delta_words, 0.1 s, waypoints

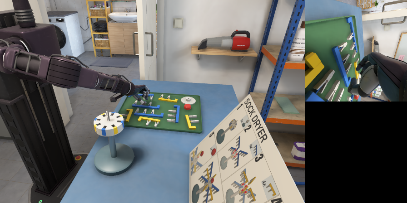R -32 516 856, 67 73 -12, 21 -3 98, 12, tips 14 22 91, 14 57 91, 5 37 62, -8 34 55, -18 33 50. Base. Camera 556, -1 52 86, 100 1 0

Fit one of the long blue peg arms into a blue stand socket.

R down 8 away 1 tipaway 0 open 1t500500500i499500500m500500499r501500500l500500500
